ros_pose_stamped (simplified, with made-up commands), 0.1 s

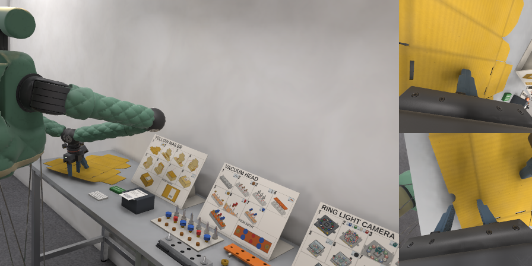R 544 56 882, 8 -1 -100, 100 1 8, 52. L 688 97 866, 18 -52 -84, 0 -85 53, 0. Base. Camera -1049 -1395 1704, 88 40 -25, 43 -89 11
right_pose: {position: {x: 0.5437, y: 0.0565, z: 0.8819}, orientation: {x: 0.704, y: 0.708, z: 0.028, w: 0.032}}
right_gripper: {position: 0.0520}
left_pose: {position: {x: 0.6883, y: 0.0973, z: 0.8662}, orientation: {x: 0.958, y: 0.027, z: 0.088, w: 0.273}}
left_gripper: {position: 0.0000}
base: {forward: 0.0000, left: 0.0000, turn_left: 0.000}

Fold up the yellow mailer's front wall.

right_pose: {position: {x: 0.5544, y: 0.0572, z: 0.8967}, orientation: {x: 0.706, y: 0.707, z: 0.036, w: 0.038}}
right_gripper: {position: 0.0504}
left_pose: {position: {x: 0.6866, y: 0.0970, z: 0.8507}, orientation: {x: 0.960, y: 0.027, z: 0.086, w: 0.266}}
left_gripper: {position: 0.0004}
base: {forward: 0.0001, left: 0.0000, turn_left: 0.000}
